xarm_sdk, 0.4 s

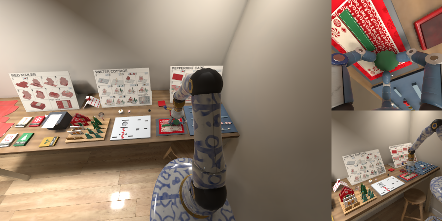R 504 24 24, 0 1 -100, 49 -87 -1, 44, tips 0 -31 132, 25 14 133, -27 15 132. Base. Head -5 49. Camera 17 144 726, 65 -6 -76, -9 -100 0
arm.set_servo_cartesian([503.7, 24.5, 24.5, -179.6, -0.4, 29.6])
arm.set_gripper_position(263)
arm.move_thumb(0.0, -31.0, 132.4)
arm.move_index(24.9, 14.1, 132.8)
arm.move_middle(-26.5, 14.8, 132.3)
base.move(0.0, 0.0, 0.0)
head.move(-4.9, 49.2)

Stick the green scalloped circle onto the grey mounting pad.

arm.set_servo_cartesian([503.8, 24.6, 16.1, -179.6, -0.4, 29.6])
arm.set_gripper_position(174)
arm.move_thumb(0.0, -30.3, 132.5)
arm.move_index(22.4, 12.8, 130.9)
arm.move_middle(-24.7, 14.3, 131.8)
